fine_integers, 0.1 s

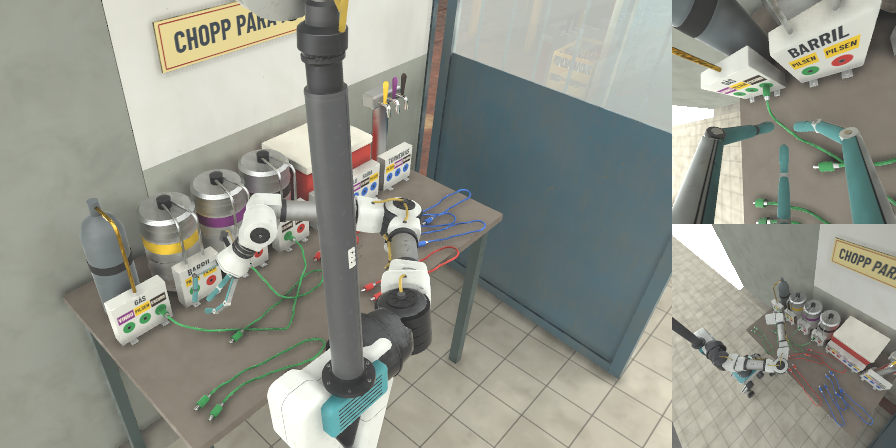R 596 -73 912, 36 43 -83, -54 -63 -56, 35, tips 0 -24 200, 21 12 199, -21 12 199. Base. Camera -385 424 1973, 56 -56 -61, -70 -71 1
59571,-7256,91208,-24131,8897,-2612,3479,0,-2364,19998,2061,1175,19910,-2079,1204,19928,0,0,0

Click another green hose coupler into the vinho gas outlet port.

57577,-9793,90910,-25326,4497,-1294,3517,0,-2318,19954,2121,1226,19933,-2107,1242,19948,-2,-2,-3
